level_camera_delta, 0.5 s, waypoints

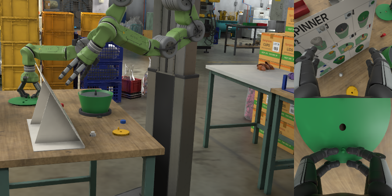R -616 564 2224, 0 100 0, -100 0 1, 16, tips 18 -17 130, 18 16 130, -18 16 130, -18 -16 130. L -295 333 1701, -57 81 11, 23 4 97, 126, tips 18 74 147, 18 -74 147, -18 -74 147, -18 74 147. Base. Camera 572, 1 23 97, 100 -5 0

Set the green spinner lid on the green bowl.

R500500500500500500488t500507500i500495500m500493500r500507500 L500500500500500500500 B500500500
